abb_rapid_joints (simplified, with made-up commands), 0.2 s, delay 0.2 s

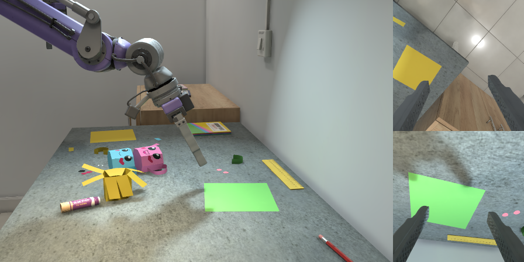R joints 57 35 114 13 58 -15, 346 -749 90, 30 -33 -89, 70 71 -3, 80. L joints -24 24 71 -4 81 24, 487 -43 304, 0 0 -100, 0 100 0, 80. Torso joints 248. Camera -308 -1241 354, 77 58 -25, 60 -80 0
T_ROB_R: MoveAbsJ [57.1,35.4,114.5,13.0,58.5,-15.1], v10, fine, tool0;
T_ROB_R: g_MoveTo 80.0;
T_ROB_L: MoveAbsJ [-24.1,23.7,70.6,-3.9,81.4,24.4], v10, fine, tool0;
T_ROB_L: g_MoveTo 80.0;
Set_torso [247.9];

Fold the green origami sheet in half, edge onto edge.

T_ROB_R: MoveAbsJ [58.3,45.8,113.7,11.9,53.4,-7.7], v300, fine, tool0;
